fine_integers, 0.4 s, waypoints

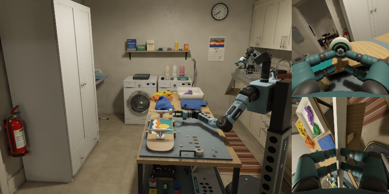R 483 -418 410, 42 13 -90, -86 -27 -44, 0, tips 19 -7 107, 19 6 108, -19 6 108, -19 -7 108. L 591 478 89, 71 70 0, 65 -66 -38, 19, tips 19 18 109, 19 -17 109, -19 -17 109, -19 17 109. Base. Camera -633 1809 738, 74 -62 -26, -65 -76 -1
48329,-41811,41027,-22191,16325,-3750,0,1858,-739,10721,1857,552,10760,-1857,568,10754,-1857,-699,10796,59109,47818,8892,-17680,-3458,-15002,1890,1858,1796,10949,1857,-1714,10921,-1857,-1730,10895,-1857,1719,10879,0,0,0

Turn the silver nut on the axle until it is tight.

48297,-41791,41135,-22177,16314,-3766,0,1857,162,9913,1857,-752,9844,-1857,-827,9655,-1857,906,8995,59093,47825,8921,-17666,-3443,-15000,708,1858,1094,10954,1857,-1043,10924,-1857,-1063,10894,-1857,1080,10882,-4,1,2
